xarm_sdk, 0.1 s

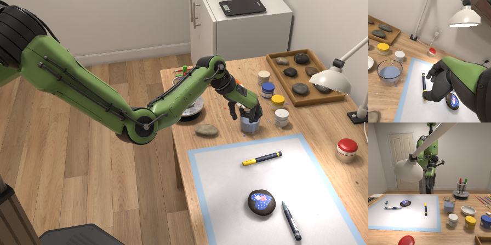R 553 -459 166, 4 5 -100, 44 -90 -3, 35, tips 15 22 124, 23 72 125, 6 72 125, -10 40 66. Camera -302 -896 980, 59 47 -66, 58 -81 -5
arm.set_servo_cartesian([553.2, -459.5, 165.9, -178.5, -3.4, 26.3])
arm.set_gripper_position(312)
arm.move_thumb(14.8, 21.8, 124.0)
arm.move_index(23.4, 72.2, 125.4)
arm.move_middle(5.9, 71.9, 125.2)
arm.move_ring(-9.8, 40.0, 66.1)

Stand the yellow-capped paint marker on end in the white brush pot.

arm.set_servo_cartesian([538.5, -483.2, 158.7, -173.1, -2.7, 8.5])
arm.move_thumb(14.9, 21.7, 124.0)
arm.move_ring(-9.8, 40.0, 66.2)
